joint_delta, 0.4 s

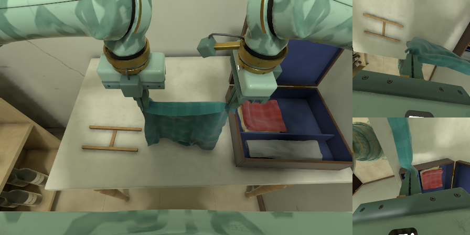R joints 90 38 -75 128 136 -128 45, 368 -133 258, 5 0 -100, 100 -1 5, 2. L joints 97 28 -83 122 131 -119 133, 371 77 255, 6 0 -100, -1 -100 0, 2. Torso joints 346. Base. Head 0 58. Camera 132 0 568, 53 0 -85, 0 -100 0

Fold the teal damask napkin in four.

R425487524448418481450502 L436495512450424485452502 B500500500
